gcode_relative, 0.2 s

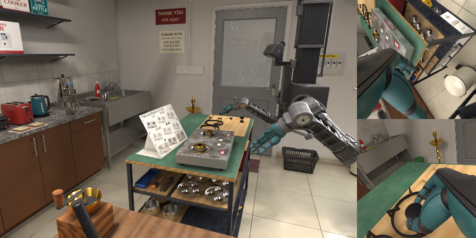R 480 -515 988, 76 11 -64, 15 -99 1, 19, tips 15 23 124, 15 69 125, 6 45 63, -10 42 56. L 346 642 1105, 71 29 -64, -3 92 38, 96, tips 15 12 123, 21 -106 124, 4 -106 125, -13 -107 122. Base. Camera 521 1617 1496, 16 -95 -26, -99 -16 0

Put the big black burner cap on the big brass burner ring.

T1 G91 G1 X21.3 Y53.8 Z6.0 A0.2 B0.4 C6.2 S4.1
